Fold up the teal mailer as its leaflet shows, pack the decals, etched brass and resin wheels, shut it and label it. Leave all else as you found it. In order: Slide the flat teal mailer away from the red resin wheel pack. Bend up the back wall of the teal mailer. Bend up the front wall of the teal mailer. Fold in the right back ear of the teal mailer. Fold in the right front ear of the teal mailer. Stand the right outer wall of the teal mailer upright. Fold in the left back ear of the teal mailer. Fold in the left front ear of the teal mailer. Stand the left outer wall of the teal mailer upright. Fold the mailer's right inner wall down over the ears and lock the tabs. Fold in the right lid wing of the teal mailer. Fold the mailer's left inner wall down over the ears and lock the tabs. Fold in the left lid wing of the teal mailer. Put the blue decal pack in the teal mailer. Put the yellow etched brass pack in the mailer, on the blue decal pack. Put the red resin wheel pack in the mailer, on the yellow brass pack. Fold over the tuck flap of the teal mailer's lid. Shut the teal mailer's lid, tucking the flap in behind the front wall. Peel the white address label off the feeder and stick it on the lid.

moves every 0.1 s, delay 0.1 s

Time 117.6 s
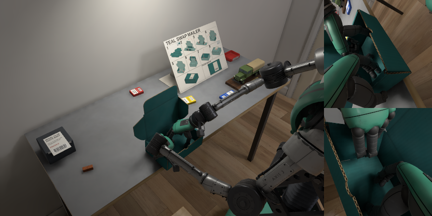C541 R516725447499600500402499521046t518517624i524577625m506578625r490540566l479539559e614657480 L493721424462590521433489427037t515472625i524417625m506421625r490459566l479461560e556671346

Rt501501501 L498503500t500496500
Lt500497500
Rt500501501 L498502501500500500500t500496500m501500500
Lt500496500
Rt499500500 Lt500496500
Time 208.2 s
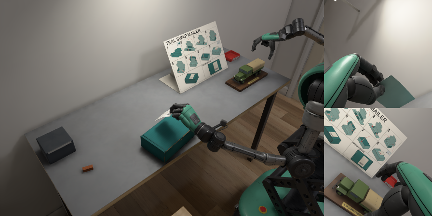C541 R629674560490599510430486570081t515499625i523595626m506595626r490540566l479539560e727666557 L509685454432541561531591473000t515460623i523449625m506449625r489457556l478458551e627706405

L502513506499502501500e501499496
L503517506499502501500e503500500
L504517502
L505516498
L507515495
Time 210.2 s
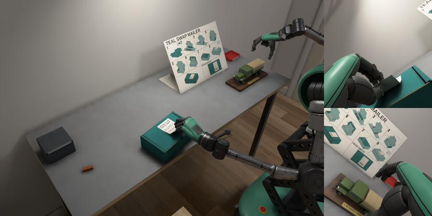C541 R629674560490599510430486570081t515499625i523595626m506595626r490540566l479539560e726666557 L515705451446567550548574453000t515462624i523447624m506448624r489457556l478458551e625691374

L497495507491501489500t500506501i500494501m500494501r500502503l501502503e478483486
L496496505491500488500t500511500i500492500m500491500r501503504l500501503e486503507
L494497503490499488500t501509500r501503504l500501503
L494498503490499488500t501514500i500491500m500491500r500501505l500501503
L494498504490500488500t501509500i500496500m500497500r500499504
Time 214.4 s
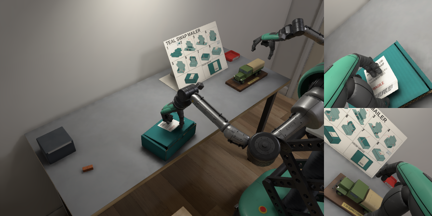C541 R629674560490599510430486570081t515499625i523595626m506595626r490540566l479539560e727666557 L512706456515598486573479435057t515488625i524417625m507417626r490460565l479460558e578664383

L502512498m500498500
hold
L500501500t500499500
L500495499
L503491497t500497501
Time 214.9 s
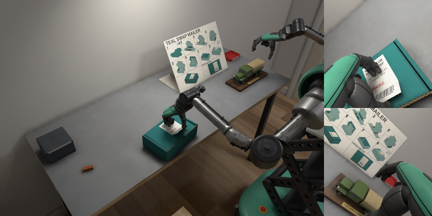C541 R629674560490599510430486570081t515499625i523595626m506595626r490540566l479539560e727666557 L513708455515598487573480435062t515493624i524416625m507416625r490460566l479461559e578665383

L509490492
L514495489
L513500489
L509507492
L504512496
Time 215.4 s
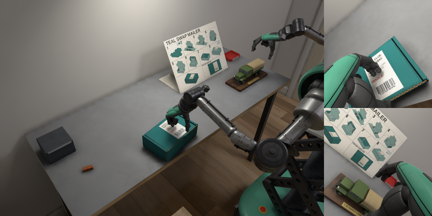C541 R629674560490599510430486570081t515499625i523595626m506595626r490540566l479539560e727666557 L518706451515598487573480435060t515490625i524416625m507416625r490460566l479461559e583666378

L501512499
hold
L500501500
L500494500
L503490497
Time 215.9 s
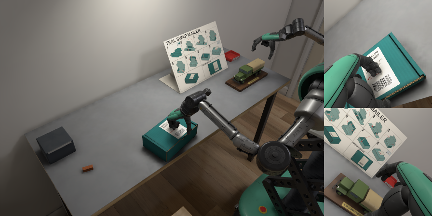C541 R629674560490599510430486570081t515499625i523595626m506595626r490540566l479539560e727666557 L518708450516598487573479435060t515490625i524416625m507416625r490460566l479461559e583667378

L509489492
L514496488
L513500489
L509507492
L504513496
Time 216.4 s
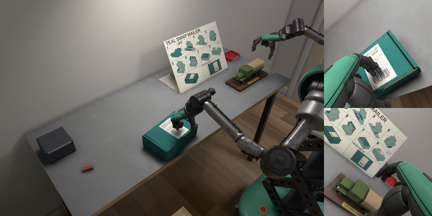C541 R629674560490599510430486570081t515499625i523595626m506595626r490540566l479539560e727666557 L523706446515598487573480435060t515490625i524416625m507416625r490460566l479461559e588670375

L501513499e502500498
hold
hold
hold
hold
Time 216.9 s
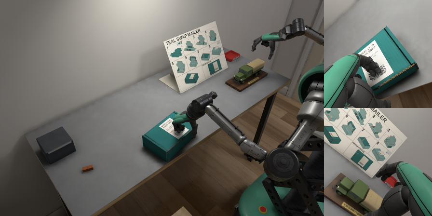C541 R629674560490599510430486570081t515499625i523595626m506595626r490540566l479539560e727666557 L523709446515598487574480435059t515490625i523417625m507416625r490460566l479461559e589670374

L500490499
L500476499500500500500t500503499i501495500m500496500
L498464498502499503500t500509500i500490500m500491500
L498459496504497505500t500510500i500490500m500491500
L497456493506496508500
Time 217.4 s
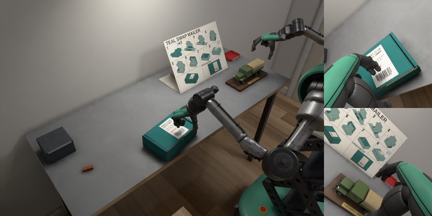C541 R629674560490599510430486570081t515499625i523595626m506595626r490540566l479539560e726666557 L523696445512599490575485436075t515498625i524408625m507409625r490460566l479461559e589669374

L496456492507495509500i500498500
L497472495505496506500
L499489498
hold
hold
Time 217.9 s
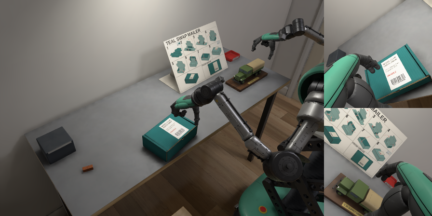C541 R629674560490599510430486570081t515499625i523595626m506595626r490540566l479539560e727666557 L521684443503600498579496439080t515501625i524406625m507406625r490460566l479461559e590671373

L500500500
hold
hold
hold
hold
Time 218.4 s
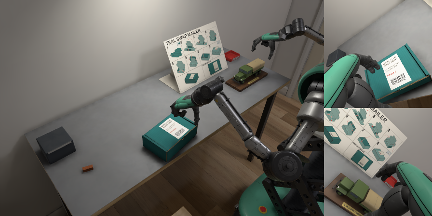C541 R629674560490599510430486570081t515499625i523595626m506595626r490540566l479539560e726666557 L521684443503600497579496439080t515501625i524406625m507406625r490460566l479461559e590671373

hold
hold
hold
hold
hold
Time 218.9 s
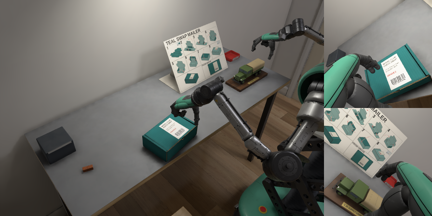C541 R629674560490599510430486570081t515499625i523595626m506595626r490540566l479539560e727666557 L521684443503600497579496439080t515501625i524406625m507406625r490460566l479461559e590671373

done
